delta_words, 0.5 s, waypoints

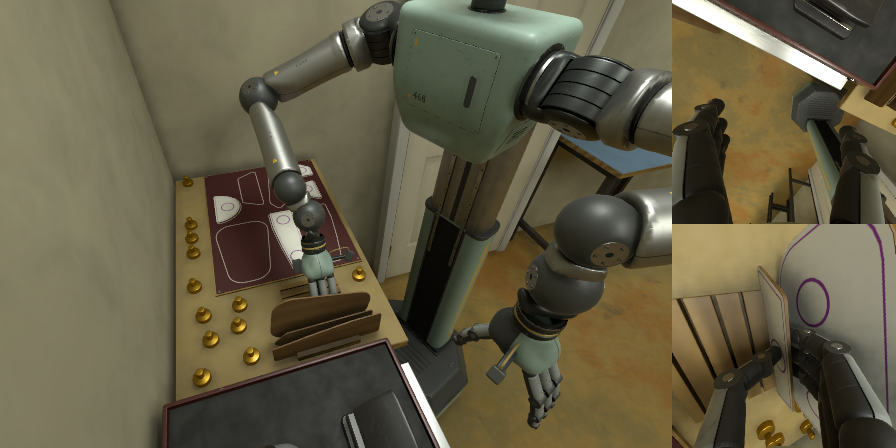R -22 763 534, 14 89 -43, 27 -45 -85, 1, tips 0 -11 145, 23 7 146, 0 7 147, -23 7 147. L 272 560 265, 1 100 1, -63 0 78, 126, tips 0 76 145, 23 -74 147, 0 -74 147, -23 -74 147. Base. Camera 1676, 1 67 74, 100 -2 0

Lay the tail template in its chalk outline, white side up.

R left 11 up 40 away 21 tipaway 0 close 1t500513494i500495498m500494497r500493497 L right 0 B500500500
